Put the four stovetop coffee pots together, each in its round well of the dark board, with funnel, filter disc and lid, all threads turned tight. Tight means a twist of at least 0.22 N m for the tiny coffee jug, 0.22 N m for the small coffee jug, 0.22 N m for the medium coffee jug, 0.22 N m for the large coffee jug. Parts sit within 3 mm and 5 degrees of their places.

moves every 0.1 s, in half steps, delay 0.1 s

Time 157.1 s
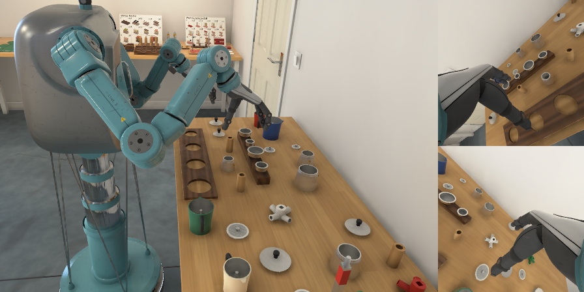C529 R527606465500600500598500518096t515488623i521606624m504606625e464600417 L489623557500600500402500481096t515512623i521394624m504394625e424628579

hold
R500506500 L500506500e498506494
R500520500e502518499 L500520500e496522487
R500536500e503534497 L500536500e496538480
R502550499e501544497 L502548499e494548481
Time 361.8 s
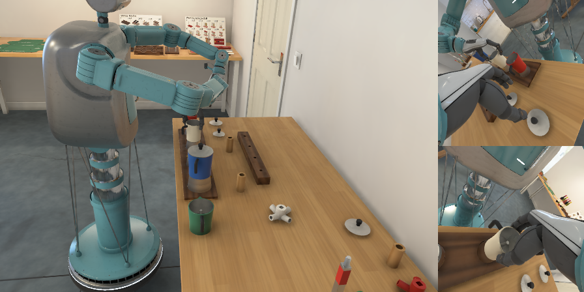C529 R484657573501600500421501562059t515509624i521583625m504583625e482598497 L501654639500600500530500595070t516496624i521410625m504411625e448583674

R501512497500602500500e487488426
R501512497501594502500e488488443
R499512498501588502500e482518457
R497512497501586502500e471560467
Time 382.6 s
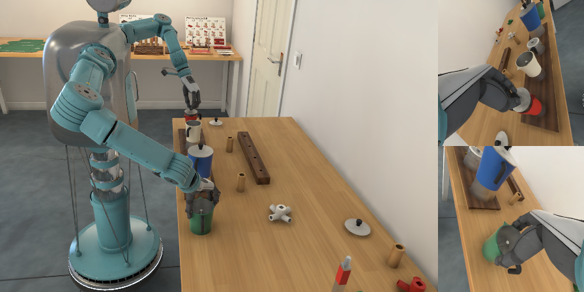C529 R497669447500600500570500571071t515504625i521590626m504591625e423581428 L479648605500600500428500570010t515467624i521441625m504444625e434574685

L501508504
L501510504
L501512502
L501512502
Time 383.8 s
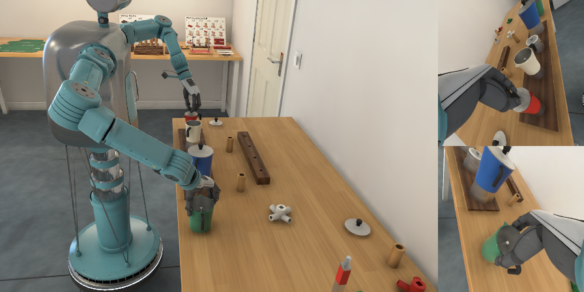C529 R497665447500600500570500572071t515504625i521590626m504590626e422580428 L479652606500600500428500570011t515468624i521441625m504444625e435576685

R500392513500486500500 L500500500t500502500i500497500m500497500
R498394520500480500500 L500496500t500502500i500497500m500497500
R496398528500472500500 L500480500t500508500i500492500m500489500
R497404537500462500500 L504468505t500511500i500488500m500485500
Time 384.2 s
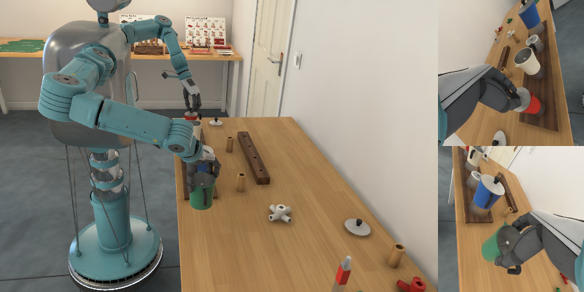C529 R497643450501600500562500578071t515504625i521590626m504590626e416575427 L479651606500600500428500570016t515470624i521438625m504441625e435576685

R498416547501452502500 L518468524500494500500t500508500
R498426553501446502500 L535482545500488500500
R496438560500440500500 L549512562500484500500
R495448564500434500500 L556540570500482500500t500501500e490510507
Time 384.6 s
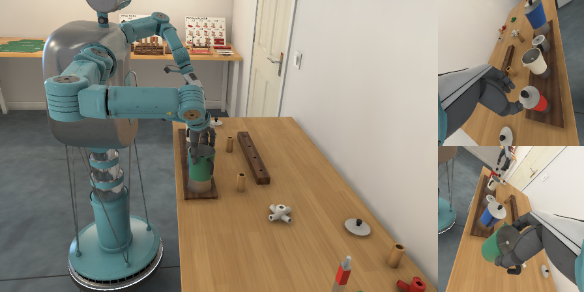C529 R496622461501600500527500596071t515504625i521590626m504590626e424577428 L484646613500600500424500566039t515480624i521426625m504426625e430572687

R494460567501430502500 L557554572500482500500e497518503
R495470569501428502500e579512525 L554558571502482499500e506520498
R495478571501428502500e579508531 L553560569502482499500e508526498
R495482571500426500500 L553560569500482500500e509540495
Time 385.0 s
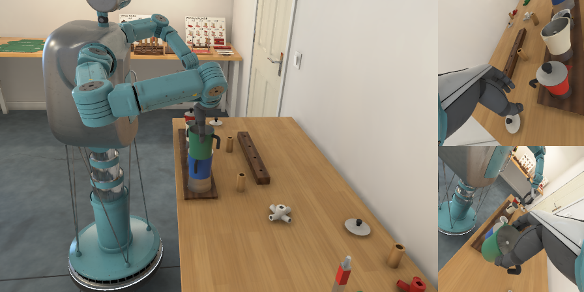C529 R495615474500600500481500598071t515504625i521590626m504590626e436580432 L495656626500600500417500556040t515480624i521426625m504426625e431575687

R494490573500426500500 L553560567499482498500e512534492
R494494573500426500500 L548558565501484497500e517528488
R493500571501426502500 L539542549502488499500
R493504571501426502500e571500559 L525526532500492500500
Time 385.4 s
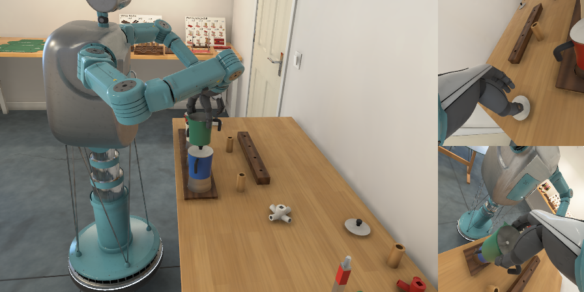C529 R493612491501600500427500568071t515504625i521590626m504590626e458582444 L507670642500600500410500544040t515480624i521426625m504426625e435583685

R494506573500426500500e566478561 L512512517
R494506573500426500500e560462565 L504504505499498498500
R493512571500428500500e556458570
R493516571502428499500e548460571
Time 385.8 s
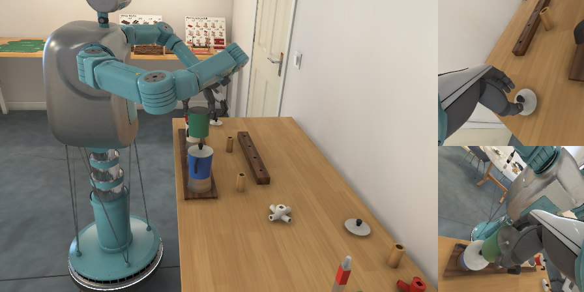C529 R492614507500600500402500518071t515504625i521590626m504590626e471575459 L509673645500600500409500541040t515480624i521426625m504426625e435584684

R493522571502428499500i499493500m501496499e543458577
R495528569500428500500e539460582
R494534567500430500500e534464588
R493544565502434499500e525464586
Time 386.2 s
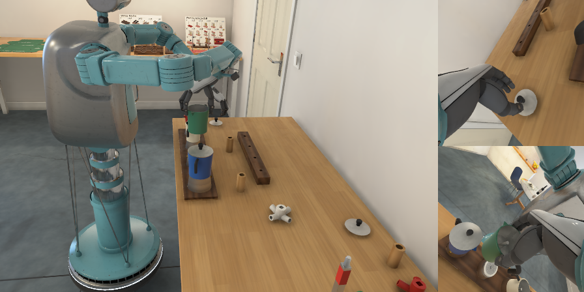C529 R490619520500600500404500471071t515504625i521590625m504590625e478569472 L509673645500600500409500541040t515480624i521426625m504426625e435584684

R493558559502440499500e521476586
R495570552502446499500e517500574
R497588537500460500500e516534558
R499592523500474500500e513550540
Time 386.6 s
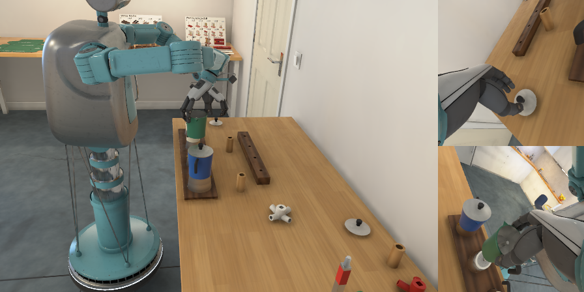C529 R489631533500600500428500431071t515504625i521590625m505590625e483565490 L509673645500600500409500541040t515480624i521426625m504426625e435584684

R500574513502488499500e507542523
R499550504e504528511
R498524501
R500508500500500500500
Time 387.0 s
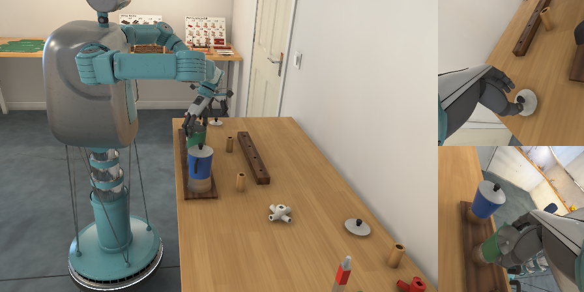C529 R489648537499600500437500423071t515504625i521590625m505590625e485574497 L509673645500600500409500541040t515480624i521426625m504426625e435584684

hold
hold
R489500487513500489500
R480502477523500480500
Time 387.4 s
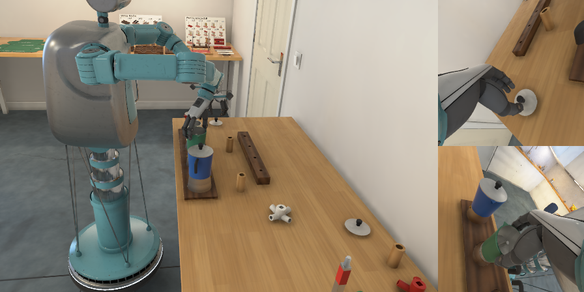C529 R489649537499600500437500423071t515504625i521590625m505590625e485574497 L509673645500600500409500541040t515480624i521426625m504426625e435584684

R484504482519500486500
R494506494
R503506503
R507502508498500501500
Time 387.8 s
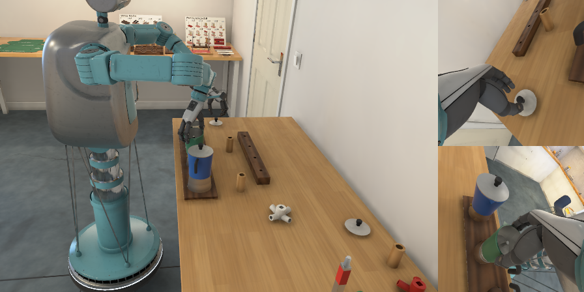C529 R487650534509599512438515423071t515504625i521590625m505590625e483573487 L509673645500600500409500541040t515480624i521426625m504426625e435584684

R509502510492500507500
R510504512487500511500
R509504514485500511500
R507504510487500511500
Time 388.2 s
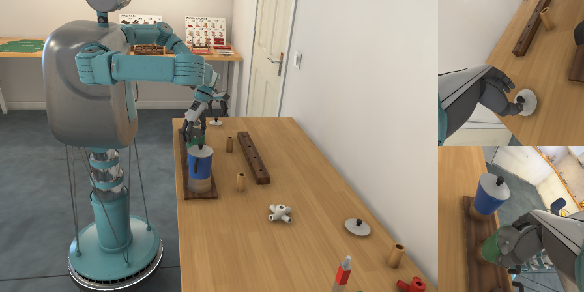C529 R488651536504600505437506423071t515504625i521590625m505590625e485575494 L509673645500600500409500541040t515480624i521426625m504426625e435584684

R503504503
R500504500
Rt502511500m500496500
hold
